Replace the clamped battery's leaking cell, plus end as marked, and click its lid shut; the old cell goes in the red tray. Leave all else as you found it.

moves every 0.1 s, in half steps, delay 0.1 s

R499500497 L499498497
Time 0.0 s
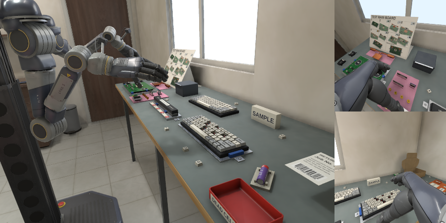C520 R484533428556570544582461457096t515488623i521606624m504606625r487607622l472604602e386568426 L453536578540588476465491407096t515512623i521394624m504394625r487393622l472396602e357522592

hold
Li501500500r500511501l500502501
Li502500500m501500500r500542494l502524507
Li502500500m502500500r502563467l506554496
Lr503551448l507561468
Ll505539455
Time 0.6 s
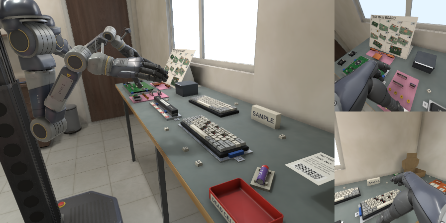C520 R485533428556570544582461457096t515488623i521606624m504606625r487607622l472604602e386568426 L453536578540588476465491407096t515512623i523395624m505394625r488449603l476437606e357522592

Ll501511465
Ll500499484
Lr500499495l500499494
Rm500498500 Ll501500497
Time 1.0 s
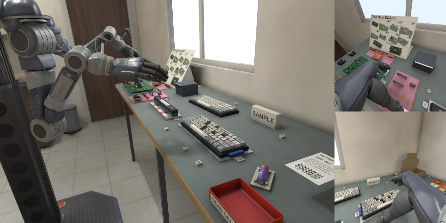C520 R485533428556570544582461457096t515488623i521606624m504606625r487607622l472604602e386568426 L453536578540588476465491407096t515512623i523394624m506394625r490460570l478461562e357522592

Ri498500500m500481499r500489501l500498501
Ri496500500m500456485r500458494l502476507 Lr500500499
Ri495500500m502445462r502437467l506446496
Rm502459456r503449447l507439468
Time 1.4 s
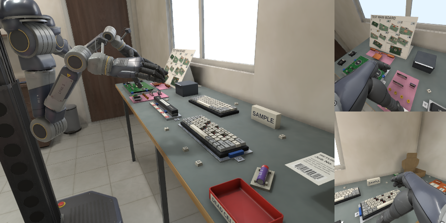C520 R485533428556570544582461457086t515488623i518605624m504572617r487577620l473589608e386568426 L453536578540588476465491407096t515512623i523394624m506394625r490460566l479461560e357522592

Ri498500500m502482469r502476457l505461455
Rl501488464
Rm500499494l500500486
Rt500501500i500499500m500500495r500501495l500501494 Lt500499500i501502501m500501500
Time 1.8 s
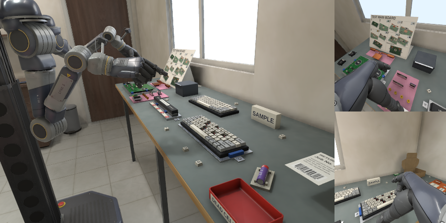C520 R484533428556570544582461457072t515488623i516605624m506544579r490539571l479538566e386568426 L453536578540588476465491407096t515512623i523394624m506394625r490460566l479461560e357522592

R490504503501496504500t500509501i500491501 L498500493500506500500t500491501i500512501m500509500
R480512510502492511500t500513501i500489501 L499504480503514499500t500488501i500514501m500512500
R471520515505488517500t500514499i499485495 L500506470503520499500t500486501i500512500m500512500
R466524518507484522500t500512493i500486489 L500508464503526499500t500489500i500509499m500512500
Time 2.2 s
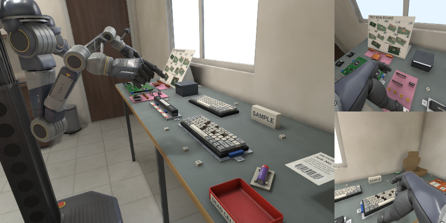C520 R482535430551573547585467460056t515498624i516595625m506544574r490540567l478539560e386568427 L453537575539588474459492409082t515502624i523407626m506404625r490460566l479461560e356524591

R464528519506482525500t500513486i501486483 L499508461503530499500t500496500i500504500m500505500
R461528520506482525500t500511485i501489488 L500508460503530499500t500495500i500504500m500505500
R465526519506484524500t501512489i501490494 L500508464503526499500t500495500m500501500l500500499e492504499
R471522517506486519500t501512495i501490499 L499506468501524498500t501484499i500507500m500506499r500500498l500500498e492502499
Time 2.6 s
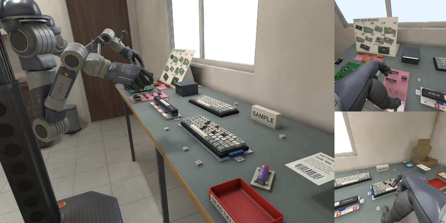C520 R474541434533577554593482469033t516513612i516578609m506544574r490540567l478539560e388569427 L453538568534589469442494419068t515495624i523413625m506411625r490460566l479461560e355526590

R480516510503490514500t501509498i501488500 L499504478501516498500t500495500i500503500m500503500r500500499l500500499e494502498
Rt501510499i500495500 Lt500503500i500499500m500501500r499500500l500500501
Ri501494499 Lr500500501l500500501
R498500499
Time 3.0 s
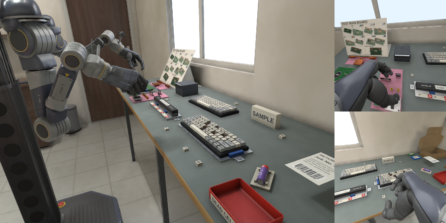C520 R469544437521578558597493475013t517527607i517566608m506543574r490540567l478539560e389569426 L453540563531589466433495426058t515489624i523416625m506415625r490460566l479461559e353526590

Rt500499500i500498499l501500499
Rt500502498i501491497m500500499r500500498l501501498
Rt500501500i500499500m500500501r500500499l501500500
Rt501504499i501496499m501500500l500501500 L499498497
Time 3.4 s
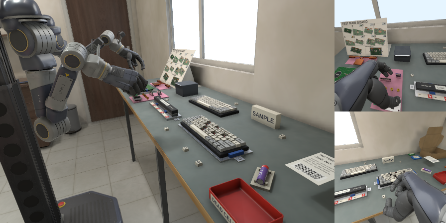C520 R469544437521579558597493475008t517529606i518562607m506543574r490540566l479539559e389569426 L453540564531589466433495426062t515491624i523415625m506415625r490460566l479461560e353526590

Rt502513495i502491495m500500498r500501498l500500498 L497498497
R497498497t500501500i499502501m500501500r500500501l500500501
Rm500500501r500500501l500499501
R499500497t499494503i498507504m500500502 L499498497
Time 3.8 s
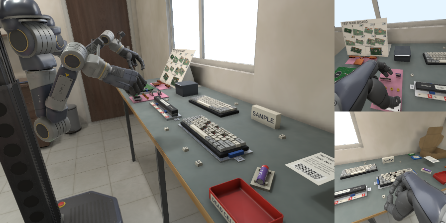C520 R469544437521579558597493475000t518537604i519557606m506544573r490540565l479539559e389569426 L453540563531589466433495426062t515492624i523415625m506415625r490460566l479461560e353526590

hold
B501500500
B509498499
B523496497
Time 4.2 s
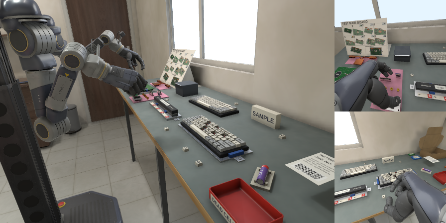C520 R469544437521578558597493475005t517533606i518562608m506543574r490540566l478539560e390569427 L453539563531589466433495426062t515492624i523415625m506415625r490460566l479461560e355526590

B536494495
B544493494
B546492494
B542493495
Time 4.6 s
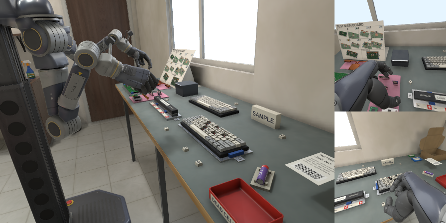C520 R485544439522579558596493474005t517532606i518562608m506543574r490540566l478539560e407569430 L471540565531589465432495427062t515492624i523415625m506415625r490460566l479461560e375526594

B531495496
B517497498
hold
hold
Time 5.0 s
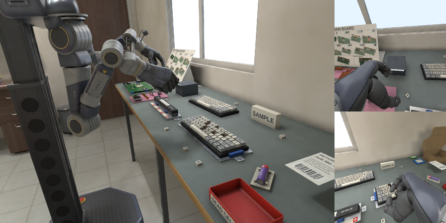C520 R497544440522579558596493473005t517532606i518562608m506544574r490540566l478539560e416569432 L484540567530589465431494428062t515492624i523415625m506415625r490460566l479461560e384526596

hold
hold
hold
hold
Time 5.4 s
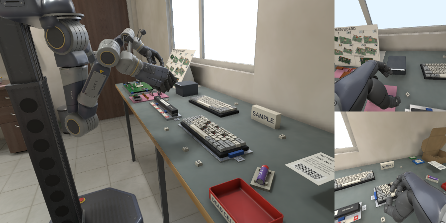C520 R496544439522579558596493473005t517532606i518562608m506544574r490540566l478539560e416569431 L483539566530589465431495427062t515492624i523415625m506415625r490460566l479461560e384526596

hold
L494496498
hold
hold
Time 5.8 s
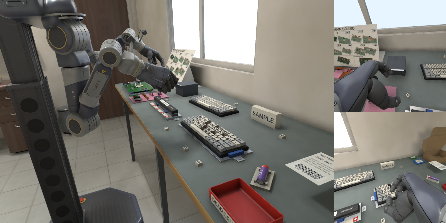C520 R496544440522578558596493473005t517532606i518562608m506544574r490540566l478539560e416569431 L483539566530589465431495428062t515492624i523415625m506415625r490460566l479461560e384526596

R504504501498492499500 L503506480500506500500
R509508503495484496500 L505512455503512499500
R514510503494474494500 L509518433503516499500
R515512505492468493500 L510522419503520499500e534508493
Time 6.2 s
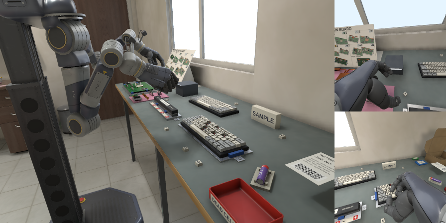C520 R497545440519580558598491481005t517532606i518562608m506544574r490540566l478539560e418569431 L484541560528589464427496432062t515492624i523415625m506415625r490460566l479461560e387528595

R517516506490466492500 L511524410504522499500e541506493
R518516509490466492500 L510524406504524499500e548508490
R516514508490466492500 L511526404503524499500e550510486
R516514508490466492500 L512526407503524499500e553510483
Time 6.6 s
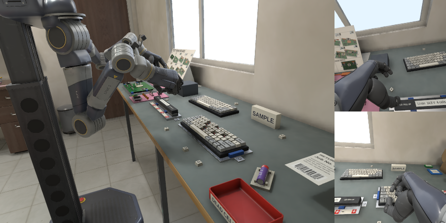C520 R501549442508583555599485508005t517532606i518562608m506544574r490540566l478539560e425569429 L487547541522590462416497445062t515492624i523415625m506415625r490460566l479461560e398529592

R516514508491466490500 L511528409503524499500e554510481
R516516510490464492500 L511532410503522499500e553512476
R517514511490464492500 L509544420503518499500e540520472
R516514510490468492500 L507556434501514498500e525526473
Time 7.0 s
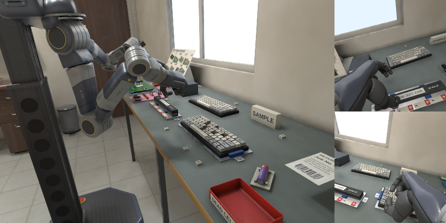C520 R504552444500586551593481532005t517532606i518562608m506544574r490540566l478539560e431568427 L489553523517590461409499459062t515492624i523415625m506415625r490460566l479461560e407531589

R512510508494474494500 L504554455501508498500
R506508506495480496500 L501544475
R503502503497490497500 L499524491
hold
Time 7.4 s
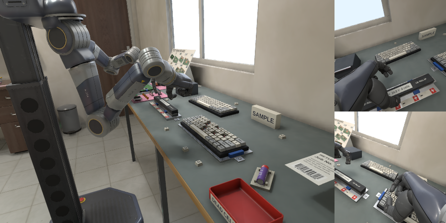C520 R507555446494589545583479551005t517532606i518562608m506543574r490540566l478539560e437567426 L491564513515591461406500465062t515492624i523415625m506415625r490460566l479461560e410537584

R498498499500500500500 L497500501
hold
hold
hold
L496522499t500494500i500505500m500505500
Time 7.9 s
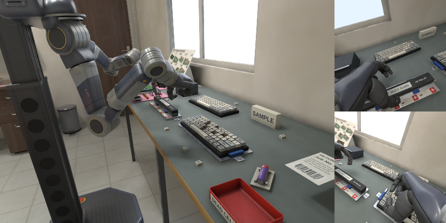C520 R507555446494589545583479553005t517532606i518562608m506544574r490540566l478539560e437567425 L491565512515591461406500465062t515492624i523415625m506415625r490460566l479461560e410537583

L497544497
L498548499i500505500m501505500e481518493
L498542499t500496500i500505500m501505500e485512495
L498534499t500496500i500505500m500505500e489510496
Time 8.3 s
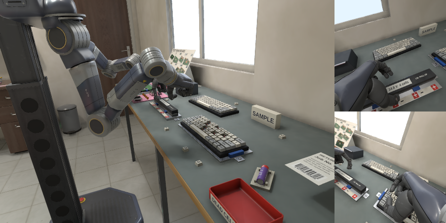C520 R507555446494589545583479553005t517532606i518562608m506543574r490540566l478539560e437567426 L490574512515591461406500465051t515486624i523420625m506420625r490460566l479461560e406541582

L496526499t500496500i500505500m500505500
L497516501t500496500i500505500m500505500
L498510499t500496500i500505500m500505500
L498504499t500496500i500505500m500505500
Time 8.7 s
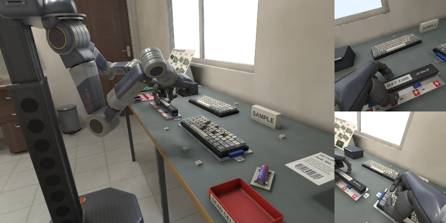C520 R507555446494589545583479552005t517532606i518562608m506544574r490540566l478539560e437567426 L490579512515591461406500465040t515481624i523427625m506426625r490460566l479461560e404543581

L498500499t500496500i500505500m500505500
Lt500496500i500505500m500505500
Lt499496500i500501500m500502500
Lt499496500m500499500
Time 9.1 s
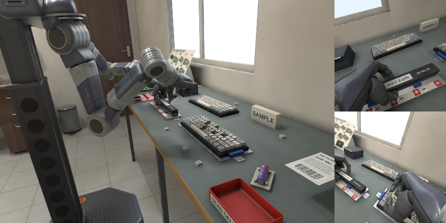C520 R507555446494589545583479552005t517532606i518562608m506544574r490540566l478539560e437567426 L490580512515591461406500465031t516477624i524431626m506431625r490460566l479461560e404543581

Lt500495500
Lt500495499i500504499m500504499
Lt502483495i499511497m499511497r500500498l500499498
L500496500t503472490i498518495m499516494r500500497l501500497
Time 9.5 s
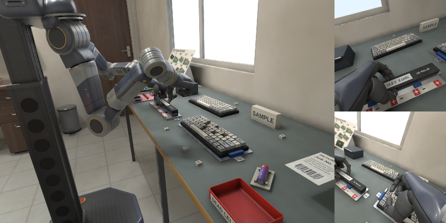C520 R507555446494589545583479552005t517532606i518562608m506544574r490540566l478539560e437567426 L490580512515591461406500465027t515473624i524432625m506431625r490460566l479461559e404543581

L498492499t503469487i498519494m499517493l501500497
L498486499t504468487r500500497l501499497
L498482499i498518494r500500497l501500498
L498478499m500517493r500500497l500500498
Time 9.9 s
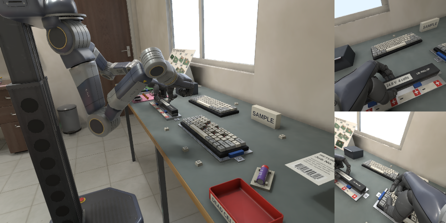C520 R508555446494589545583479553005t517532606i518562608m506544574r490540566l478539560e437567426 L491578512515591461407500464025t515473624i524433625m506433625r490460562l479460555e405542581

L496484499r500500497l500500498
L498484499
L499480502r500499497l500499498
L497472501
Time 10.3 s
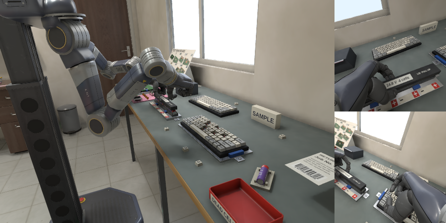C520 R507555446494589545583479552005t517532606i518562608m506544574r490540566l478539560e437567426 L490574512515591461406500465025t515473624i524433625m507433625r491460559l479460553e406541582

L497466501e514482509
L498462499r499499499l500499499e516480510
L498464499e514484507
L498478499
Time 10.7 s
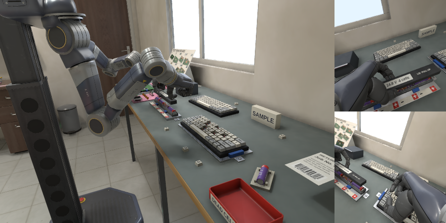C520 R507555446494589545583479553005t517532606i518562608m506544574r490540566l478539560e437567426 L490567512515591461406500465025t515473624i524433625m507433625r490459557l478459552e409538583

Lr500499499l500499499
hold
hold
R493502521497502501500 L484482526t504472490i497516496m498514495r500499499
R488504545497506503500 L470466555t503475491i497514496m498513495
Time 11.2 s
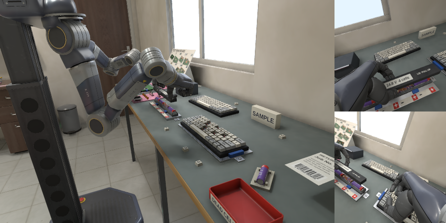C520 R507555446494589544583480552005t517532606i518562608m506543574r490540566l478539560e436567426 L490565512515591461406500465025t515473624i524433625m507433625r490458556l478458551e408537584

R481508570494508506500 L459464579501500496500t503478493i498513497m499512496e423474543
R475510587493510508500 L453470589502500494500t503479493i499513496m500511496e402472542
R475510595493512508500 L450482593502500494500t502480494i499512496m500510496e384476533
R476510598493512508500 L450492593502500494500t502481495i498512497m499510497e378474520
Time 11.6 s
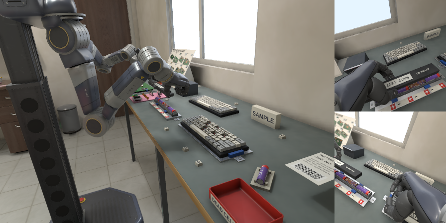C520 R504557459492591541586486549005t517532606i518562608m506544574r490540566l478539560e431568428 L483559527517591462407503464025t516473624i524433626m507433625r490457556l478458551e393533591

R476512598493512508500 L452496593503500492500t502482495i498511497m499509497e374470508
R476514596493512508500 L452498593503500492500i499510497e379462499
R477520594493512508500 L449498594503500492500m500508497
R478528590494510506500 L451496595503500492500
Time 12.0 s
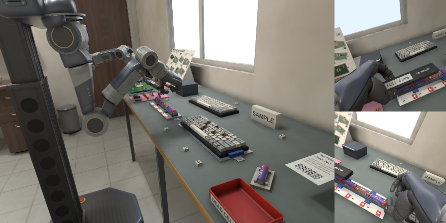C520 R499560481490593536591494541005t517532606i518562608m506544574r490540566l478539560e429568429 L472558548522590463407508465026t516474624i524433625m506433625r490457556l478458551e366526593

R479542582496508505500 L452496593503500492500t501482495
R483550570499504504500 L453498589503500492500e423446479
R486546550499502502500 L458498576505500493500i498509498e442456479
R491536531 L468498559504500495500e460476481
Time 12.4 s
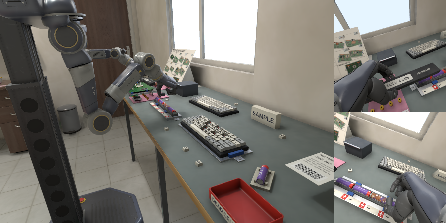C520 R494569499488593533593500536005t517532606i518562608m506544574r490540566l478539560e430568431 L462557569528589465408514465026t516474624i524433625m507433625r490457556l478458551e345515589

R497520514 L483498530e481494489
R499506502 Le494498498
L499498497500502500500
hold
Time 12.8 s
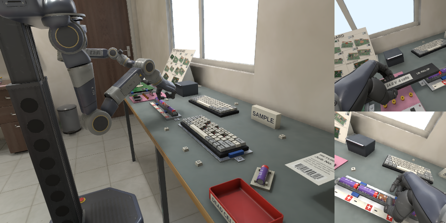C520 R493574504488594533593500536005t517532606i518562608m506544574r490540566l478539560e428568430 L458557577530589466408517465026t515474624i523433626m507433625r490457556l478458551e340512586

hold
hold
hold
L499498496
L500498494
